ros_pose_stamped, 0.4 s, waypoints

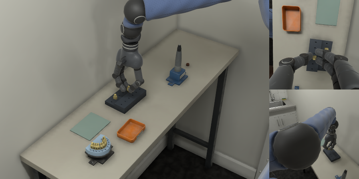R 834 -71 95, -1 8 -100, 96 26 1, 7, tips 0 -15 177, 15 12 177, -15 15 178. Base. Camera -181 795 1126, 59 -52 -62, -67 -75 0
pose: {position: {x: 0.8336, y: -0.0709, z: 0.0952}, orientation: {x: -0.607, y: -0.794, z: -0.030, w: 0.029}}
gripper: {position: 0.0065}
thumb: {thumb_x: 0.0000, thumb_y: -0.0153, thumb_z: 0.1767}
index: {index_x: 0.0152, index_y: 0.0122, index_z: 0.1769}
middle: {middle_x: -0.0152, middle_y: 0.0153, middle_z: 0.1781}
base: {forward: 0.0000, left: 0.0000, turn_left: 0.000}

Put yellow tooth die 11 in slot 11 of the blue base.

pose: {position: {x: 0.8240, y: -0.0511, z: 0.1199}, orientation: {x: -0.397, y: -0.917, z: -0.021, w: 0.036}}
gripper: {position: 0.0000}
thumb: {thumb_x: 0.0000, thumb_y: -0.0129, thumb_z: 0.1759}
index: {index_x: 0.0152, index_y: 0.0126, index_z: 0.1770}
middle: {middle_x: -0.0152, middle_y: 0.0106, middle_z: 0.1764}
base: {forward: -0.0004, left: 0.0004, turn_left: 0.000}
